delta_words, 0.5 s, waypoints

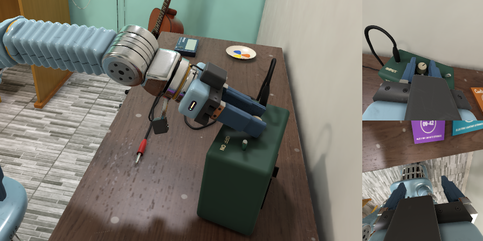R -211 336 238, 0 100 0, -16 0 -99, 94. L 147 322 457, 92 35 -16, -17 0 -98, 36. Camera 494, 5 59 81, 100 -8 0

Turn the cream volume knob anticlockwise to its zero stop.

R away 1 tipaway 0 L left 2 up 3 away 1 cw 38
